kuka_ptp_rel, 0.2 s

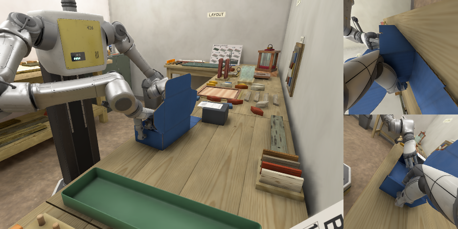R joints 46 46 -53 105 89 -58 -38, 582 -91 40, 1 10 -99, -1 99 10, 0, tips 18 38 122, 20 59 122, 7 50 66, -11 46 60. L joints 17 37 -46 115 11 -37 -38, 618 114 30, 83 4 -55, -5 100 0, 32, tips 15 -27 134, 25 -75 135, 7 -75 135, -11 -44 71. Torso joints 741. Base. Camera 1046 -610 407, -52 77 -37, 83 56 0

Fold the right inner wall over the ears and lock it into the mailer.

R: PTP_REL {A1 -0.03, A2 0.07, A3 0.00, A4 0.17, A5 -0.08, A6 0.03, A7 0.11}
R: GRIP(0.0)
R: SET_thumb({thumb_x 0.0, thumb_y -0.9, thumb_z 0.0})
L: PTP_REL {A1 6.25, A2 3.88, A3 -1.37, A4 3.39, A5 10.79, A6 -7.99, A7 3.78}
SET_base({forward 0.0, left -0.1, turn_left -0.04})
